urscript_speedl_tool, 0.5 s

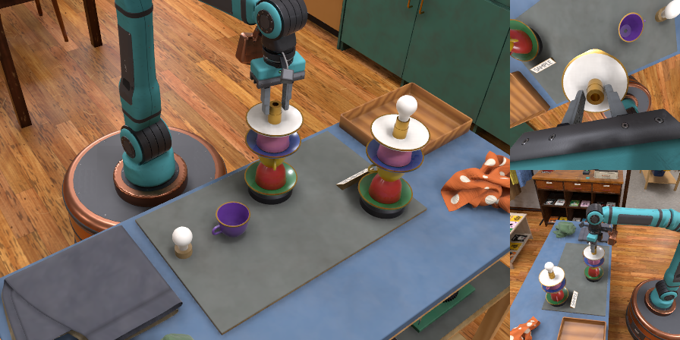R 67 752 1046, 0 100 0, -92 0 -39, 38. Camera 1022, 2 67 74, 100 -3 0

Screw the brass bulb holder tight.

speedl(in_tool([0.001, 0.000, 0.000, 0.00, 0.00, 0.31]), a=5)
rq_move(255)
